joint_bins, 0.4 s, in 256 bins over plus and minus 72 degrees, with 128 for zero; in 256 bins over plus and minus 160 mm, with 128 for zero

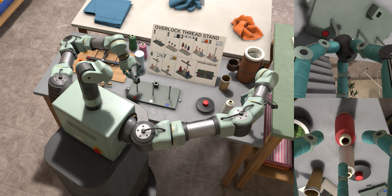R joints 98 54 -104 57 -115 104 14, 560 -513 146, 0 0 -100, -71 70 0, 65, tips 0 -41 146, 35 20 147, -35 20 147. L joints 70 41 -65 124 -130 105 31, 425 98 140, 7 -34 -94, 96 -22 16, 24, tips 0 21 146, 13 -7 145, -20 -13 146. Torso joints 285. Base. Camera -373 -507 1321, 49 32 -81, 54 -84 -1

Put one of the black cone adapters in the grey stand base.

128 128 128 128 128 128 128 118 128 128 128 128 128 128 128 128 128 115 128 124 124 118 118 126 16 128 128 128 128 128 128 128 128 128 128 128 128 128
